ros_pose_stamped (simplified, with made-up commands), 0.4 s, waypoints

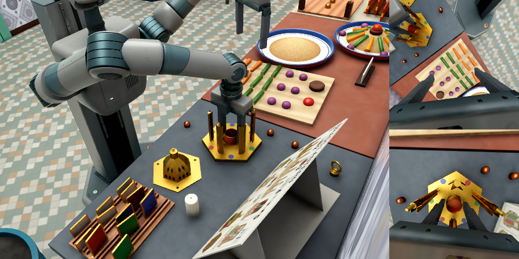R 593 73 34, 0 0 -100, 100 0 0, 59. L 481 340 241, 0 0 -100, -94 34 0, 128. Base. Camera 1076 -572 794, -53 52 -67, 75 66 -8
right_pose: {position: {x: 0.5930, y: 0.0727, z: 0.0340}, orientation: {x: -0.708, y: -0.707, z: 0.001, w: 0.000}}
right_gripper: {position: 0.0594}
left_pose: {position: {x: 0.4814, y: 0.3399, z: 0.2415}, orientation: {x: 0.575, y: -0.818, z: -0.002, w: 0.001}}
left_gripper: {position: 0.1280}
base: {forward: 0.0000, left: 0.0000, turn_left: 0.000}

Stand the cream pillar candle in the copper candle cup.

right_pose: {position: {x: 0.5928, y: 0.0721, z: 0.0443}, orientation: {x: -0.705, y: -0.709, z: 0.000, w: -0.001}}
left_pose: {position: {x: 0.4815, y: 0.3395, z: 0.2409}, orientation: {x: 0.575, y: -0.818, z: -0.002, w: 0.001}}
base: {forward: 0.0002, left: -0.0002, turn_left: 0.000}
